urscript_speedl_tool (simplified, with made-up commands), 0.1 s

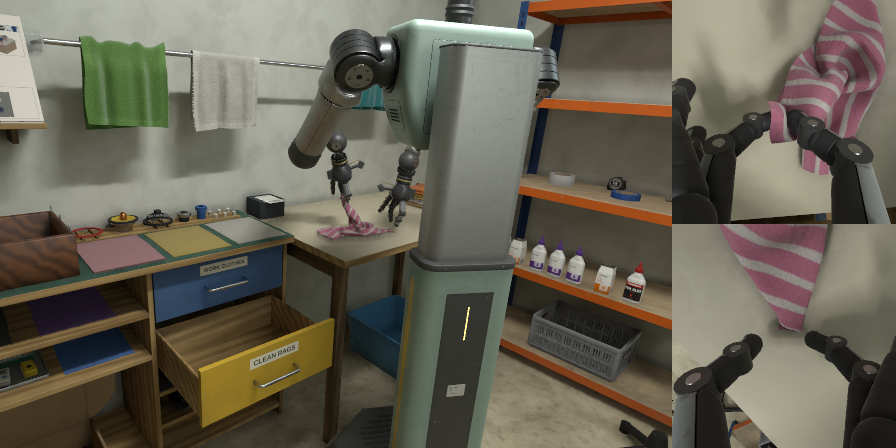R 254 476 1669, -15 99 -4, -27 0 96, 37, tips 0 -29 145, 23 100 131, 0 26 147, -23 102 129. L 60 402 1672, 21 94 28, 35 19 -92, 0, tips 0 10 144, 23 -80 144, 0 -7 145, -23 -80 144. Base. Camera 1286, 2 29 96, 100 -6 0

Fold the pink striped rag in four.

right: speedl(in_tool([0.022, 0.031, 0.049, 0.00, 0.00, 0.00]), a=5)
right: rq_move(180)
right: set_thumb([0.000, 0.000, 0.000])
right: set_index([0.000, 0.000, 0.000])
right: set_middle([0.000, 0.000, 0.000])
right: set_ring([0.000, 0.000, 0.000])
left: speedl(in_tool([0.000, 0.000, 0.000, 0.00, 0.00, 0.00]), a=5)
left: rq_move(255)
left: set_thumb([0.000, 0.000, 0.000])
left: set_index([0.000, 0.000, 0.000])
left: set_middle([0.000, 0.000, 0.000])
left: set_ring([0.000, 0.000, 0.000])
set_base([0.000, 0.000, 0.00])
